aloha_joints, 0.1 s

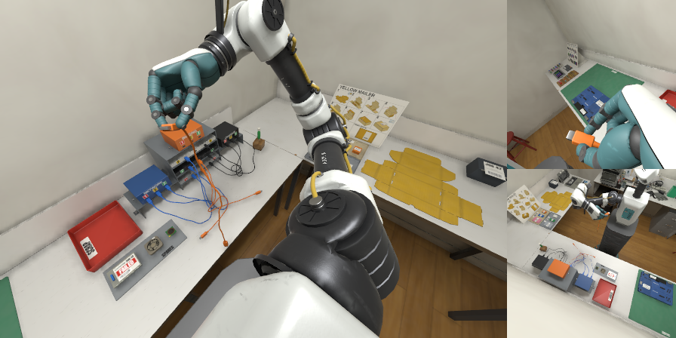R joints 47 64 124 141 -81 49, 289 -159 602, -59 66 -46, 75 66 -1, 5, tips 16 32 124, 16 59 125, 7 45 63, -10 43 56, -22 42 51. Torso joints 448. Base. Head -50 48. Camera 42 -65 748, 43 -51 -75, -77 -64 0
[0.827, 1.120, 2.160, 2.463, -1.406, 0.858, 0.06, 0.016, 0.032, 0.124, 0.016, 0.059, 0.125, 0.007, 0.045, 0.063, -0.010, 0.043, 0.056, -0.022, 0.042, 0.051, 0.448, 0.000, 0.000, 0.000, -0.871, 0.838]

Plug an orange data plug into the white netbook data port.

[0.825, 1.126, 2.157, 2.468, -1.406, 0.852, 0.00, 0.017, 0.042, 0.121, 0.017, 0.048, 0.122, 0.007, 0.045, 0.063, -0.011, 0.043, 0.056, -0.022, 0.042, 0.051, 0.448, 0.000, 0.000, 0.000, -0.868, 0.839]
